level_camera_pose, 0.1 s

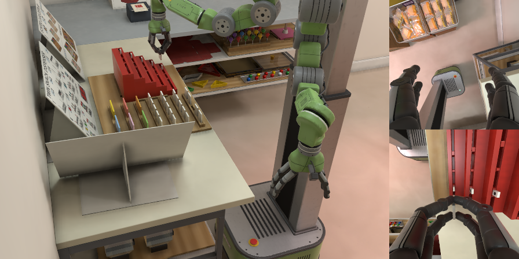R -140 892 1794, 0 100 0, -95 0 -32, 0, tips 19 -6 145, 18 5 145, -18 8 146, -18 -8 146. L 320 901 925, 0 100 0, -100 0 1, 126, tips 18 74 147, 18 -74 147, -18 -74 147, -18 74 147. Base. Camera 1872, 1 60 80, 100 -2 0
R465723698500600500405500468000t500500500i500500500m500500500r500500500 L580725481500600500400500501126t500500500i500500500m500500500r500500500 B500500500

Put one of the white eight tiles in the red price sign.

R465728699500600500405500468000t500508496i500488494m500485493r500515493
